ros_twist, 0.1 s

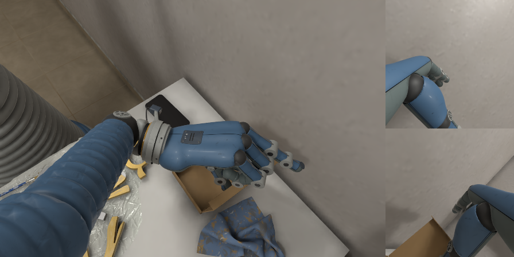R 504 -767 211, 34 -70 -62, 55 -39 74, 108, tips 27 -17 196, 27 164 199, 11 70 120, -18 65 107. L 532 -143 649, 45 -88 17, -87 -47 -17, 154, tips 26 17 196, 37 -167 198, 7 -168 200, -22 -169 194. Camera 268 -788 752, 32 33 -89, 78 -63 5

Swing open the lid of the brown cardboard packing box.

right_twist: {linear: {x: 0.000, y: 0.000, z: 0.000}, angular: {x: 0.00, y: 0.00, z: 0.00}}
right_gripper: {position: 0.108}
right_thumb: {thumb_x: 0.000, thumb_y: 0.000, thumb_z: 0.000}
right_index: {index_x: 0.000, index_y: 0.000, index_z: 0.000}
right_middle: {middle_x: 0.000, middle_y: 0.000, middle_z: 0.000}
right_ring: {ring_x: 0.000, ring_y: 0.000, ring_z: 0.000}
left_twist: {linear: {x: 0.000, y: 0.000, z: 0.000}, angular: {x: 0.00, y: 0.00, z: 0.00}}
left_gripper: {position: 0.154}
left_thumb: {thumb_x: 0.000, thumb_y: 0.000, thumb_z: 0.000}
left_index: {index_x: 0.000, index_y: 0.000, index_z: 0.000}
left_middle: {middle_x: 0.000, middle_y: 0.000, middle_z: 0.000}
left_ring: {ring_x: 0.000, ring_y: 0.000, ring_z: 0.000}
